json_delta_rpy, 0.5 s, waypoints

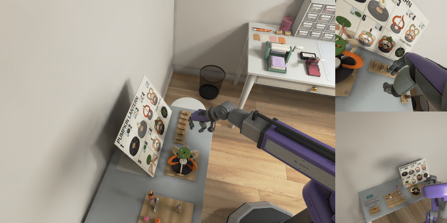R 489 -465 112, 0 2 -100, 79 -61 -1, 29, tips 15 24 122, 24 67 123, 7 68 123, -9 31 78, -18 32 70. Base. Camera 683 185 1070, -5 -62 -78, -100 7 1

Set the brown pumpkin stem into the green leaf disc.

{"arm": {"position": {"x": -79.8, "y": -139.6, "z": -51.7}, "rotation": {"roll": -1.0, "pitch": 0.3, "yaw": -16.3}, "grip": 0.26, "thumb": {"thumb_x": 0.1, "thumb_y": 3.6, "thumb_z": -0.2}, "index": {"index_x": 0.0, "index_y": 0.1, "index_z": -0.2}, "middle": {"middle_x": -1.0, "middle_y": -0.7, "middle_z": -0.2}, "ring": {"ring_x": 0.0, "ring_y": 0.0, "ring_z": -1.0}, "little": {"little_x": 1.0, "little_y": 0.0, "little_z": 1.0}}, "base": {"forward": 0.1, "left": 0.2, "turn_left": 0.0}}
